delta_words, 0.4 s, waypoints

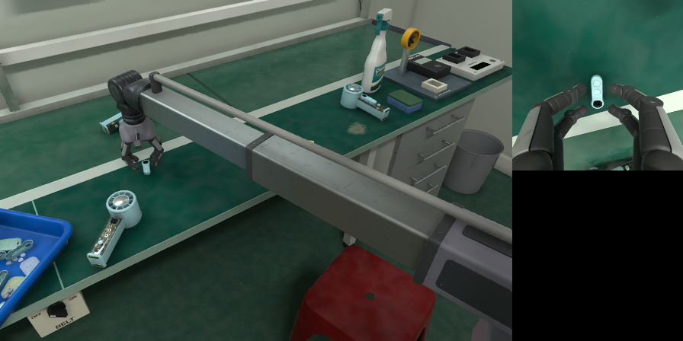R -333 674 899, -3 100 8, -96 0 -29, 32, tips 18 -24 147, 18 24 147, -18 24 147, -18 -24 147. Camera 708, 0 62 78, 100 1 0

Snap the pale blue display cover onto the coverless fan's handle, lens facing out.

R down 18 tipaway 0 open 1t500499500i500500500m500500500r500500500
